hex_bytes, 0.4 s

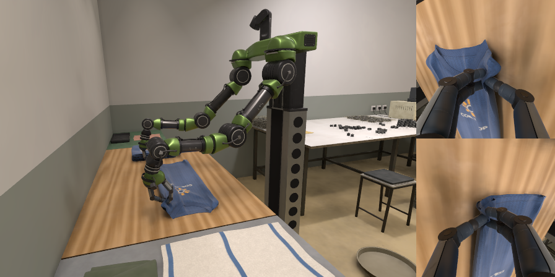R -364 472 1481, 36 93 11, 81 -37 45, 0, tips 0 -5 141, 12 7 144, -12 7 144. L -187 472 912, 36 93 11, -93 37 -8, 0, tips 0 7 141, 12 -8 144, -12 -6 143. Base. Camera 1308, -1 22 97, 100 2 0

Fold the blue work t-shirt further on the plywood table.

83E6C68757D5802804FFF80080080080080080080080080083B93D87382C7F5800FFF800800800800800800800800800800800800
